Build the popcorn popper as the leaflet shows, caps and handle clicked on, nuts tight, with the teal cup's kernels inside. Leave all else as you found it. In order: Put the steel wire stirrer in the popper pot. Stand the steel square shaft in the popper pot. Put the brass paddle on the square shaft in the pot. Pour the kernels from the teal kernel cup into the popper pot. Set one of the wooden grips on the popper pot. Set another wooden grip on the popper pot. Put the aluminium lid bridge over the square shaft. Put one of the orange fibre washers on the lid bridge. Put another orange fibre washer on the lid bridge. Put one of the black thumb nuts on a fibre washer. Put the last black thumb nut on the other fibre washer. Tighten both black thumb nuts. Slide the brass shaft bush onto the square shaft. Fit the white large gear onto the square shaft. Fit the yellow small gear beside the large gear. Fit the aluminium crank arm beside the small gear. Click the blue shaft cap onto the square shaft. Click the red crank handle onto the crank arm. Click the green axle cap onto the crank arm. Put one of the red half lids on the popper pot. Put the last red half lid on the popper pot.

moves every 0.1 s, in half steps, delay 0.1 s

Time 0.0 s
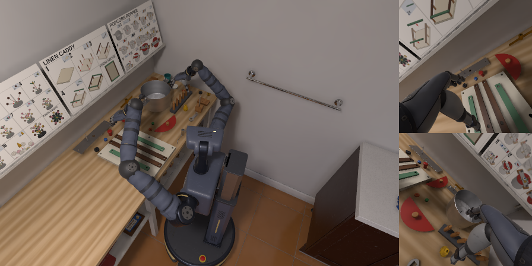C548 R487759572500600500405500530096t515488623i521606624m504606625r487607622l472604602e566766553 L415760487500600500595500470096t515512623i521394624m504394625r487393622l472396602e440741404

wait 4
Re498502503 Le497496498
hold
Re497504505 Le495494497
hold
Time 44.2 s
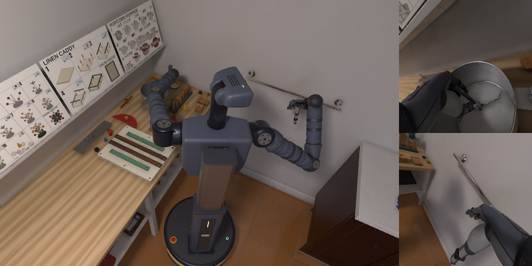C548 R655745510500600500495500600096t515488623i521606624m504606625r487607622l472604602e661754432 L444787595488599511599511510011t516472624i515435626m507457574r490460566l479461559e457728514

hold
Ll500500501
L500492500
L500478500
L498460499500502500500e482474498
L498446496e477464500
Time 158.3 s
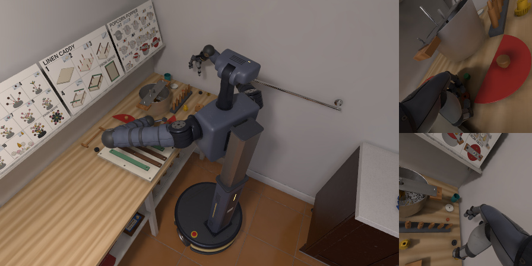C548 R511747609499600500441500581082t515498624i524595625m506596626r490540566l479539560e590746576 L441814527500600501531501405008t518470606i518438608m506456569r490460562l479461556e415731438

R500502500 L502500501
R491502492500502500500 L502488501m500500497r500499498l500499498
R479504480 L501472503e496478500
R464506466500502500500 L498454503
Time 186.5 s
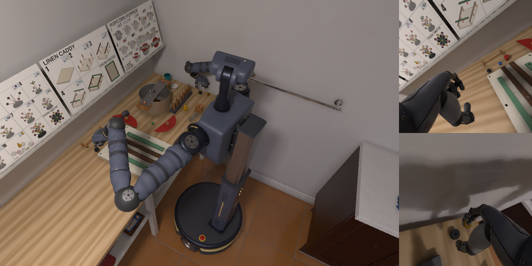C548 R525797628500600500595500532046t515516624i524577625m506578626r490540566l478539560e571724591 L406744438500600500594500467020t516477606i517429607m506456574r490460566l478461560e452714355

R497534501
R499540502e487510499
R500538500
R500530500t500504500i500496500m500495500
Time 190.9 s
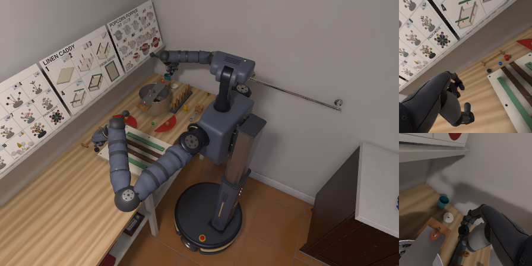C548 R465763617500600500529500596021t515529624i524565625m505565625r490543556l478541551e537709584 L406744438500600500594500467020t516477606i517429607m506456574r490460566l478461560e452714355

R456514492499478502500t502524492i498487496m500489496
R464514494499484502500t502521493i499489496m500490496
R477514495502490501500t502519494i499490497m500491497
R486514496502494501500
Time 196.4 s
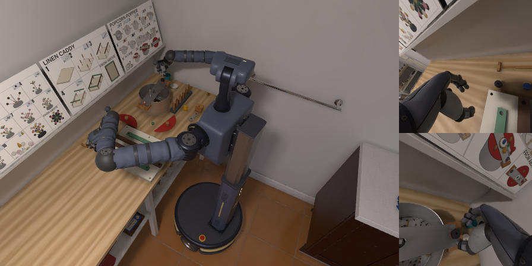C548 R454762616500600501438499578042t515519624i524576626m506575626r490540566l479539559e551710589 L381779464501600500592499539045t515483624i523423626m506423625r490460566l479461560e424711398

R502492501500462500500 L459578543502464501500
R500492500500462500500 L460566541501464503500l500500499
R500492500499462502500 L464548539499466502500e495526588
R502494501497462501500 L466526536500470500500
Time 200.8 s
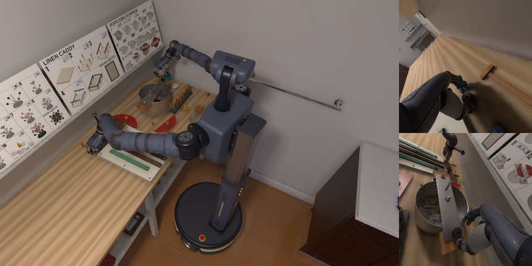C548 R454765616501600500411500454042t515518624i524575626m506576626r490540566l479539559e536719583 L367809479500600500567500575026t515471623i524430625m506430624r490460565l479461558e425730435

Lt500500501i500503501m500503501
Li500505500
Lt500496500i500506500m500505500
Lt500499500i500506500m500505500
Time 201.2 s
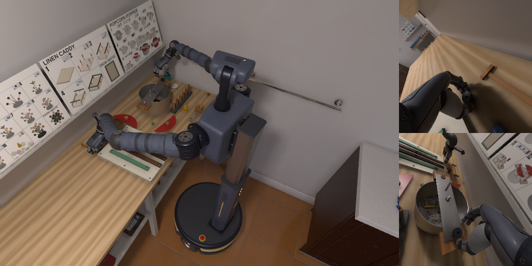C548 R454765616501600500411500454042t515518624i524575626m506576626r490540566l479539559e536719583 L367809479500600500567500575026t515473624i524432626m506432625r490460566l479461559e425730435

Lt500501500i500501500m500505500
Lt501493499i499504499m500502499
Lt502481495i499508497m500505497r500500497l500499498
Lt502477493i499510497m500507496l501500497
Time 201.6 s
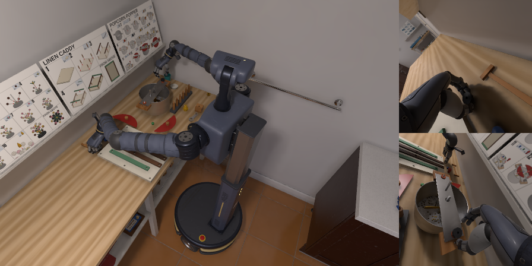C548 R454765616501600500411500454042t515518624i524575626m506576626r490540566l479539559e536719583 L367809479500600500567500575023t515473625i524435626m506435626r490460566l479461559e425730435

Lr500500497l501499497
Li498512497m500509497r500500497l501499498
Li498512496r500500497l501500498
Lt502479493i498513496m499510496r500500497l500500498
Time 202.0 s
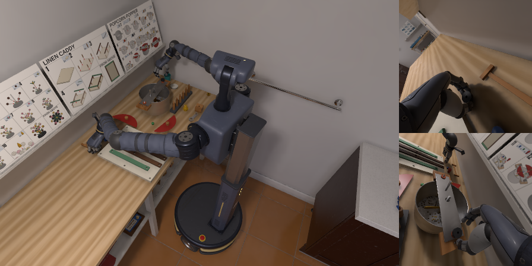C548 R454765616501600500411500454042t515518624i524575626m506576626r490540566l479539559e536719583 L367809479500600500567500575021t515471624i524435626m506435625r490460562l479460556e425730435

hold
Lt503479493r500499497l500500498
L500496500t503478493l500499498
L502484501i497513496m500510496r500499498l500499498
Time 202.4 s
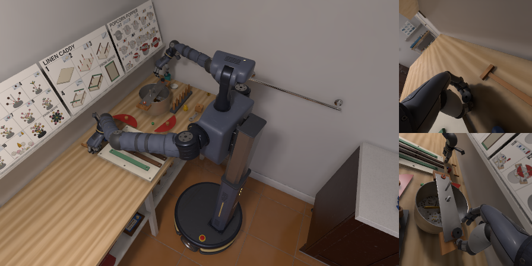C548 R454765616501600500411500454042t515518624i524575626m506576626r490540566l479539559e536719583 L367809479500600500567500575021t515471624i525435626m506436625r490460559l479460553e424730435

L506468506500502500500t503477492r500499498
L515450518500506500500t503476492i498514496l500499499e493466493
L526442530500510500500m500511496r500499499l500499499
L540448546498516499500t504475491i498515495r499498499
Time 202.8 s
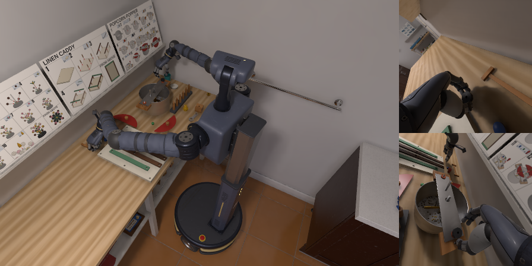C548 R454765616501600500411500454042t515518624i524575626m506576626r490540566l479539559e536720583 L369801482500600501569500573021t515471624i524435626m506436625r490459556l478458551e423724433

L551464562498522499500
L562480576500528500500t504473490i497515495m500512495
L567486581500530500500e507484535
L563476577500528500500t503472489i497516494
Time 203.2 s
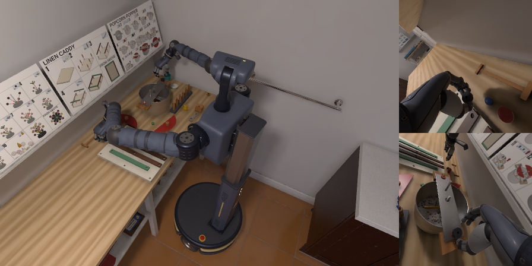C548 R454765616501600500411500454042t515518624i524575626m506576626r490540566l479539559e536720583 L381794496500600500580500560020t515471624i525436626m506436625r490457556l478458551e424721438

L555458567500524500500
L550438559501520498500
L547424557501520498500
L550428559500522500500
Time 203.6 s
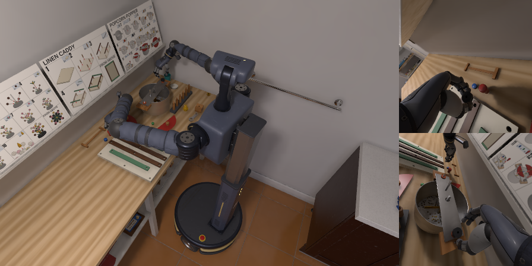C548 R454765616501600500411500454042t515518624i524575626m506576626r490540566l479539559e536719583 L391786509500600500589500546020t515471624i525436626m506436625r490457556l478458551e425717443

L556438565500524500500e514464539
R500500500 L562446576500526500500e519464545
L563448577500528500500
L563450577501528498500
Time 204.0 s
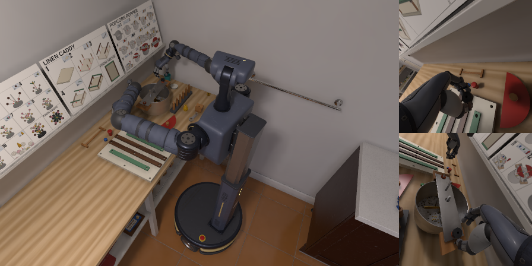C548 R454765616501600500411500454042t515518624i524575626m506576626r490540566l479539559e536720583 L405771525500600500596500528020t515471624i525436626m506436625r490457556l478458551e429708453

L562454576501528498500
L563472574500528500500
L561488573500526500500e533490553
L557502571500524500500
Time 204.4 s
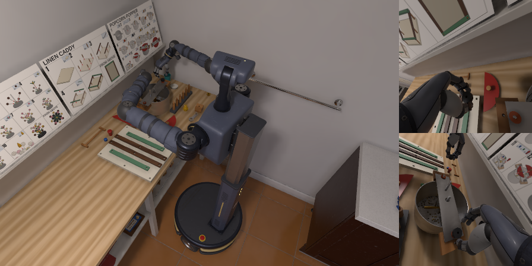C548 R454765616501600500411500454042t515518624i524575626m506576626r490540566l479539559e536720583 L418763541500600500600500507020t515471624i525436626m506436625r490457556l478458551e435705464

L552508565502522501500
L544516551501520498500
L534516537501514498500
L520516524502508501500
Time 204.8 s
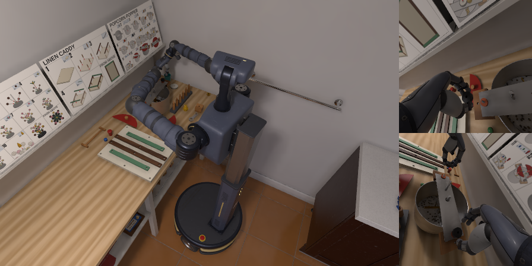C548 R454765616501600500411500454042t515518624i524575626m506576626r490540566l479539559e536720583 L429765554501600500600499492020t515471624i525436626m506436625r490457556l478458551e441708472

L510514514502506501500
L504508505
hold
hold
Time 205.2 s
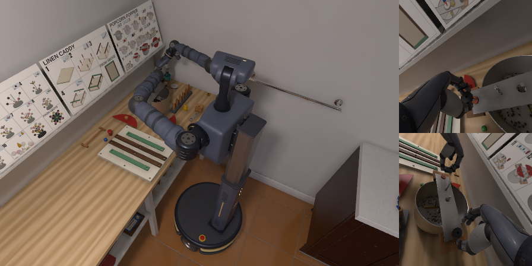C548 R454765616501600500411500454042t515518624i524575626m506576626r490540566l479539559e536720583 L431767556500600500599500488020t515471624i525436625m506436625r490457556l478458551e442709473

L498514499
L498526499
L500528500t504472489i496517494
L500520500
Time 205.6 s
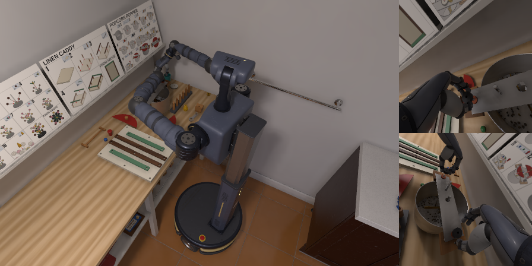C548 R454765616501600500411500454042t515518624i524575626m506576626r490540566l479539559e536720583 L431771556500600501599500488020t515471624i525436626m506436625r490457556l478458551e442711474

hold
hold
L501500498
hold
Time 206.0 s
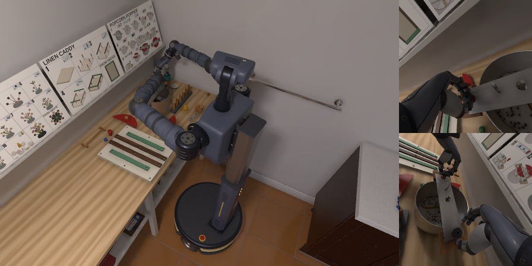C548 R454765616501600500411500454042t515518624i524575626m506576626r490540566l479539559e536720583 L431773556500600501599500488020t515471624i524435626m506436625r490457556l478458551e442712474

hold
L500506500e502496501
L500510500t503479493i498513496m500509497
Lt501493498i499504499m500503499
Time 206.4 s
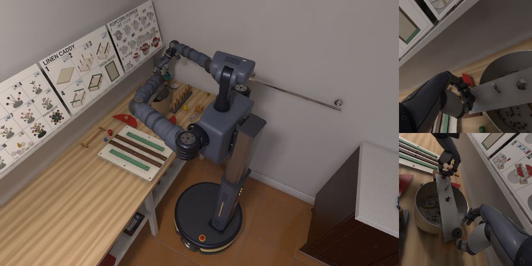C548 R454765616501600500411500454042t515518624i524575626m506576626r490540566l479539559e536720583 L431774556500600501599500488020t516471624i524435626m506436625r490457556l478458551e442712474

Lt500501500i500499500m500499500
Lt500502500i500498500m500498500
Lt500503500i500497500m500497500
Lt500503500i500496500m500496500
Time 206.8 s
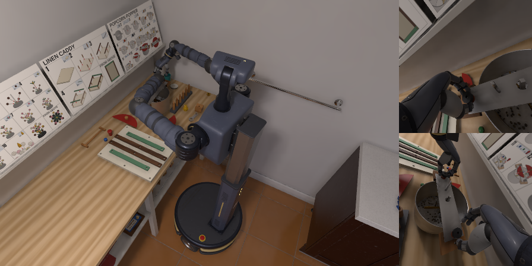C548 R454765616501600500411500454042t515518624i524575626m506576626r490540566l479539559e536720583 L431774556500600501599500488024t516473624i524433626m506434625r490457556l478458551e442712474

Lt500507500i500493500m500491500r500502504l501502503
Li500495500m500494500r500501504l500501503
Lr500502506l501502505
Lr500500504l500501503
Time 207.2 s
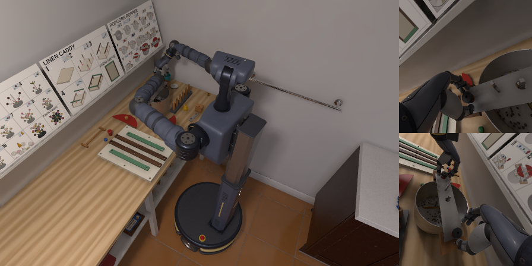C548 R454765616501600500411500454042t515518624i524575626m506576626r490540566l479539559e536720583 L431774556500600501599500488039t516480624i524426626m506426625r490459559l478459554e442712474

Lr500500504
Lr500500502l500500502
Lr500500502
Lt499500500r500500502l501500502
hold
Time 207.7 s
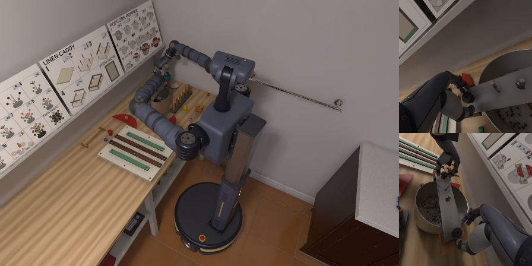C548 R454765616501600500411500454042t515518624i524575626m506576626r490540566l479539559e536720583 L431774556500600501599500488040t516481624i524426626m506426625r490459565l478460558e442712474

L501498498r500501501l501500501
L500484500499498502500
L498468499499496502500
L500456500500494500500
L501458498500492500500t500501500i500499499m500499500
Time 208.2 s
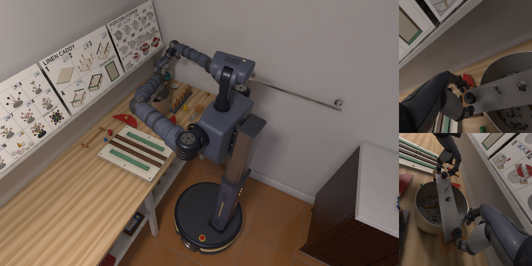C548 R454765616501600500411500454042t515518624i524575626m506576626r490540566l479539559e536720583 L430770556500600500600500490040t515481624i524426626m506426625r490460566l479461559e443709474

L500474500500492500500e504502505
L500492500500494500500e503512507
L500502500500496500500e502510504
Re505494503 Le502504501
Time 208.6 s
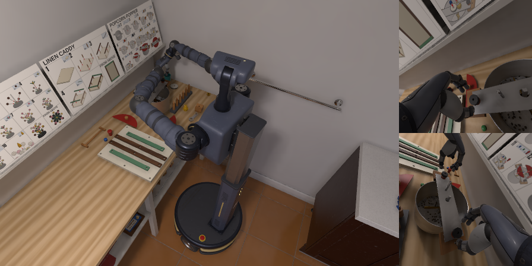C548 R454765616501600500411500454042t515518624i524575626m506576626r490540566l479539559e536720583 L431765556500600500600500495041t515481624i524425625m506425625r490460566l479461559e443710475

hold
hold
R503512499 L500514500e498518499
R504526500501500503500 L500528500e497536501
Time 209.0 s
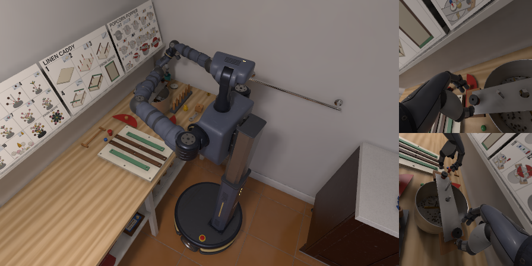C548 R454765616500600500411500454042t515518624i524575626m506576626r490540566l479539559e537719584 L431765556499600500600501496041t515481624i524425625m506425625r490460566l479461559e443711475

R503536499 L500536500498500499500
R503538499 L500536500
R500526500500500500500 L502528501
R501518498t500504500i500495500m500495500 L500520500t500496500i499503500m500504500e501520498
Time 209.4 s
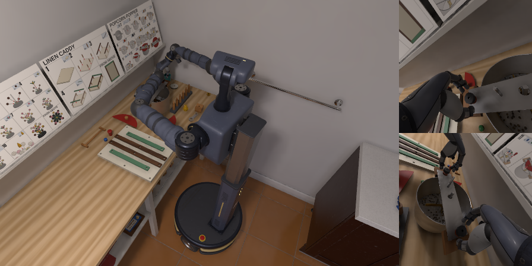C548 R455772616499600500411499454042t515518624i524575626m506576626r490540566l479539559e538723584 L431772556500600500600500495041t515481624i524425625m506425625r490460566l479461559e444716475

R499508497t500505500i500494500 Lt500495500i499504500m500505500
Ri500494500m500494500 Lt500495500m500505500
Rt500504500i500494500m500494500 Lt500496500i500503500m500505500
Rt500503500i500494500m500494500 Lt500496500i500503500m501505500
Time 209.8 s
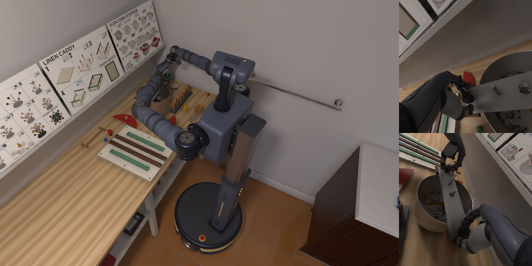C548 R455774616500600500411500454031t515523624i524568626m506569626r490540566l479539559e538724584 L431774556500600500600500496032t515476624i523429625m506430625r490460566l479461559e444719475

Rt500504500i500494500m500494500 L501500498t500496500i500503500m501505500
Rt500504500i499499499m500500499 Lt500496500i500503501m500501500
Rt500499500i499498499m500498499 Lt500496500i500503500
Rt501511497i499492498m500493497r500500499l500500499 Lt500501500i500504500
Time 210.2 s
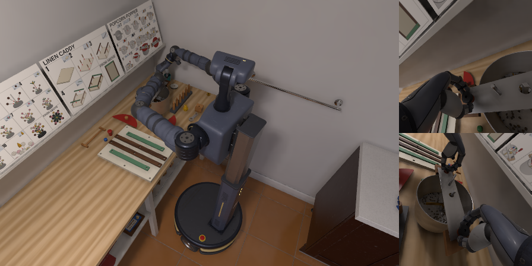C548 R454774616500600500411500454025t515526624i524565626m506566626r490540566l479539559e538724584 L431774556500600500600500495025t515473625i523432626m506433626r490460566l479461559e444719475

Rt502522493i498486496m499487495r500500497l501500498 Lt500499500i500501500m500502500
Rt503529489i497482494m499483493l501501497 Lt501488497i500506499m500507498r500500499l500500499
R502498501r500500497 Lt502475492i499511497m500512495r500500497l500500497
R502498501500506500500t503529489r500500497l501500497 L502500501500504500500t503468488i498515495m499515494
R501498503501532498500i498483494r500500497l500500498 L500500500500530500500t503470488m499514494r500500497l501499498
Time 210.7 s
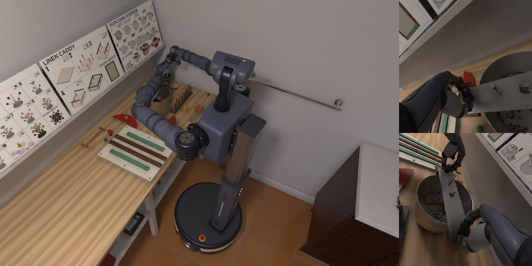C548 R454774616500600500411500454021t515528624i523563625m506564625r490540562l479540556e538724584 L431775556500600500600500495021t515471624i524434625m506435625r490460564l479460557e443719475

R501498503501560498500r500500497l500500498 L500498500500560500500t504470488i498516495m499515494r500500497l501499498
R502498501500572500500r500501497l500500498e576484526 L501498498500574500500m500514494l501499498
R503500499502574501500 L501498498500574500500r500500497l500500498
R503498499502574501500r500501498l500501498 L500498500501574498500e465498446
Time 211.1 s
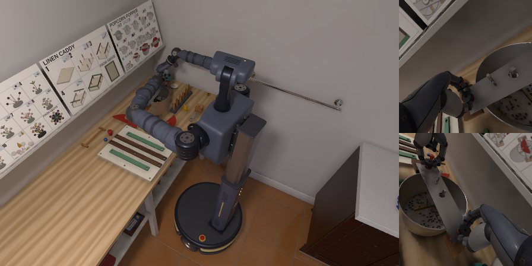C548 R454774616501600500400501494021t515528624i524563625m506564625r490540559l479539553e552721589 L431775556500600499589500455020t516470624i525434626m506436625r490460561l479459554e435719464

R502498501499574502500 L500500500501574498500t502470488i497517494r500499497l500500498
R502500501499576502500e512484503 L501500498503574499500
R502500501500576500500r499501499l500501499e496510500 L501500498503576499500e479496459
R500498500500576500500e484528495 L501498498500576500500r500499498l500499499
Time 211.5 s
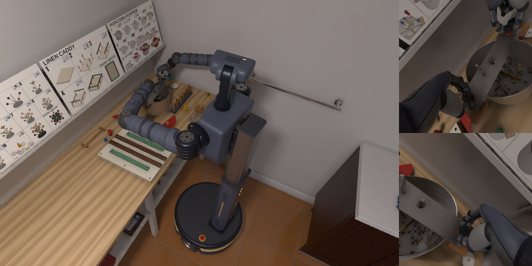C548 R454775616500600500412500547020t515528624i524562625m506564625r490541557l478541552e555719590 L431775556500600500553500415020t516470624i525434625m506436625r490459558l479459552e430719455

R500498500500576500500e470526491 L501500498500576500500
R502498501503576499500r500502499 L501500498501576498500
R500498500501576498500t504526491i497486495m499486494l500501500 L501500498501576498500r500498499
R500498500500578500500t503520494i498489497m499489496 L501500498500578500500
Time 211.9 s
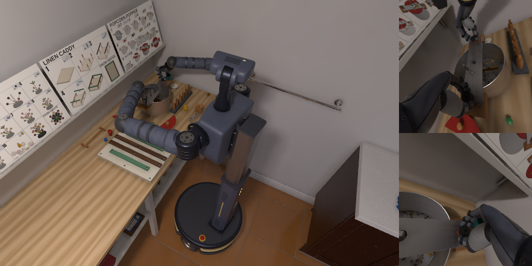C548 R454774616500600500450500587020t514528624i524562625m506564625r490543556l478541551e547722587 L431775556500600500500500400020t516470624i525434625m506436625r490458556l478458551e429722453

R500500500500580500500 L501500498500580500500
R501500498501574498500 L501500498500574500500
R499500497501544498500 L499498497500546500500
hold
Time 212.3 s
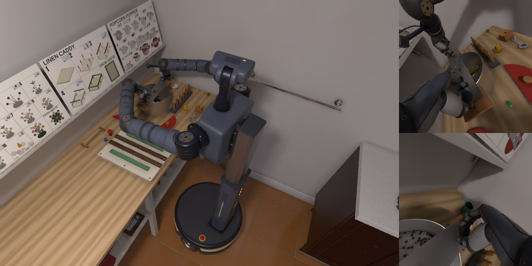C548 R454774616500600500502500600021t514527624i524562626m506564625r490543556l478542551e534723582 L430775556500600500449500414020t516470624i525434625m506436625r490457556l478458551e434727461

R500498496500502500500t504522493i498489496m500488495 L502498497500502500500
Rt505521493i498490496m500489495
Rt504521494
hold
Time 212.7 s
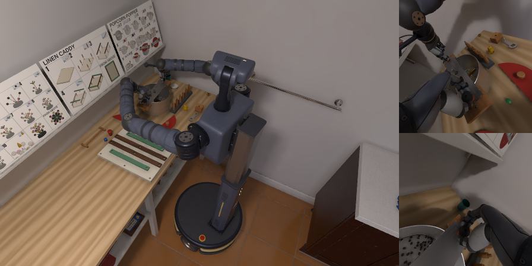C548 R454774616500600501505499600021t514527624i524562625m506564625r490543556l478542551e534723582 L431775556500600500446500416020t516470624i525434625m506436625r490457556l478458551e434727461

Rt505523492i497488496m500487495
Rt505524492 Lt502472489
R499498497500496500500t502512497i499494498m499494498 L499498497500498500500t501486496i498508498m500507498
R501498498500494500500t500499500i501500500m499500500 L501498498500494500500t500501500i500499500m500500501
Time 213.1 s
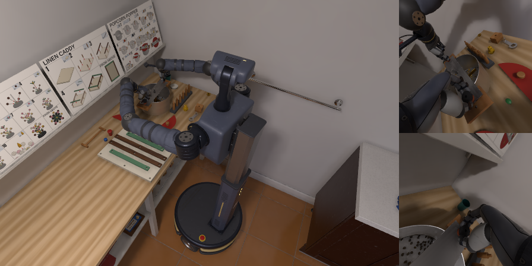C548 R454774616500600500505500600021t514528624i523562625m507564625r490543556l478542551e534723582 L431775556500600500446500416020t516470624i525434625m506436625r490457556l478458551e434727461

R501498498500492500500t500498500i501501500m500501500 L501498498500492500500t500502500i500498500m500499500
R501500498500490500500t500497500i500502500m500503500e510490506 L501500498500490500500t500502500i500497500m500497499
R501500498500472500500t500497500i500503500m500503500e527492514 L499500497500472500500t500503500i500497500m500497499e486490477
R500498500500444500500t500495500i500508499m500506499r500498502l500499502 L500500500500442500500t500507500i500494500m500494500r500502502l500501501
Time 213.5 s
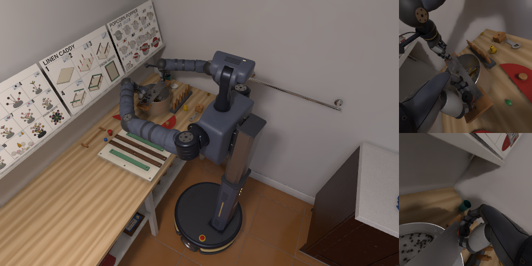C548 R454774616500600501496499600027t514525624i524565626m506567626r490543556l478542551e537722584 L431775556500600500453500412026t515473624i525431626m506433625r490457556l478458551e432726458

R503500499499426502500t501497500r500499504 L503498499500426500500t500506500i499497500m500495500r500501504l501503503
R504498500499422502500i499505500m500503500r500498507l501498505 L504498500500422500500m500497500r500503504l501502505
R503498502500422500500l501499503 L502498501500424500500t500501500r500501506e493478489
R502500501500422500500r500500503l501498503e543492515 L502500501501424498500e501512498
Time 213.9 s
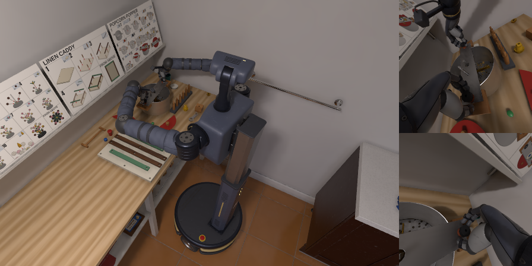C548 R454774615500600500446500584036t515521624i524572625m506573625r490541561l478540555e550723588 L431774556499600500504500400036t515479624i524427626m506427625r490459560l479461555e429720452

R499500502499422502500r500500502l501498503 L500502500501420498500r500500504l500500502e509534512
R499498502499420502500r500500502 L499500502500418500500
R502500501499420502500l500500502 L501498503499420502500r500500502l500500502
R503500502499422502500r500500502 L502498501499420502500l500500502
